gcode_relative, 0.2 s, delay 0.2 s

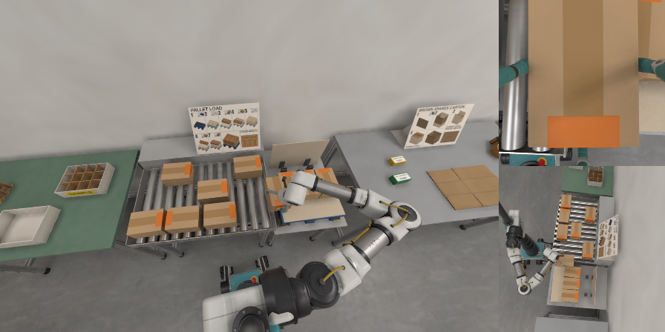R 439 -267 123, 37 -2 -93, -51 -84 -19, 125, tips 0 -70 200, 62 37 200, -55 33 200. Base. Head -12 57. Camera 79 -25 1065, 53 -11 -84, -21 -98 -1

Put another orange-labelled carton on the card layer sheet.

G91 G1 X-6.9 Y-13.9 Z-0.7 A0.0 B0.2 C-13.5 S110.2
